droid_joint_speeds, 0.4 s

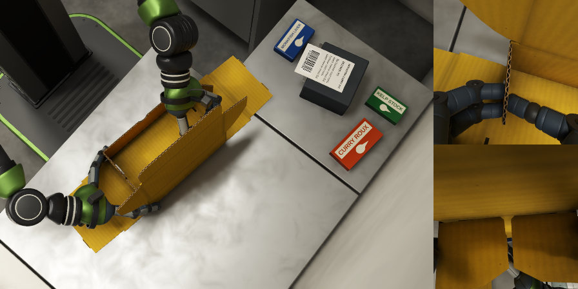R joints 16 -4 74 74 -51 150, 474 -130 809, 8 83 -55, -100 9 0, 126, tips 0 -80 141, 12 84 140, -12 86 138. L joints -17 -8 90 39 -42 78, 522 75 817, 59 7 -81, 10 -100 -1, 0, tips 0 7 128, 12 -8 130, -12 -7 131. Torso joints 721. Base. Camera 764 -189 2030, -16 19 -97, 76 65 1

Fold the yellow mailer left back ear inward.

[0.00, 0.01, -0.01, 0.00, 0.00, 0.00, 0.00, 0.000, -0.002, 0.003, 0.000, -0.011, 0.005, 0.000, -0.005, 0.004, 0.00, 0.00, 0.00, 0.00, 0.00, 0.00, 1.00, 0.000, 0.001, 0.003, 0.000, 0.000, 0.000, 0.000, 0.000, -0.003, 0.000, 0.000, 0.000, 0.000]
